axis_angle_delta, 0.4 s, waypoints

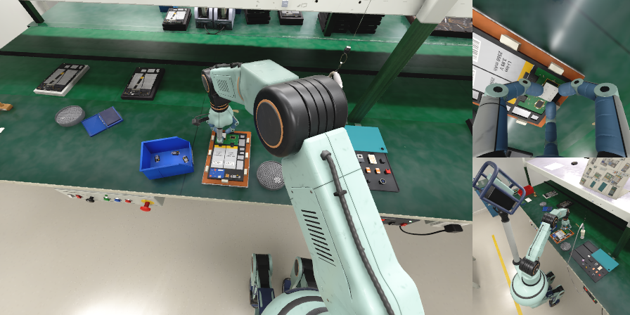R 528 313 31, 0 1 -100, 100 1 0, 27, tips 0 -22 133, 19 10 132, -19 10 132. Base. Head 5 58. Camera 50 216 636, 53 5 -85, 9 -100 0

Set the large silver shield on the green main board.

position: 0.0 0.0 -0.3; rotation: 0.56 -0.83 -0.02 0.2; gripper: 1.2; thumb: 0.0 0.3 -0.2; index: -0.2 -0.3 -0.2; middle: 0.3 -0.3 -0.2
base: 0.0 0.0 0.0
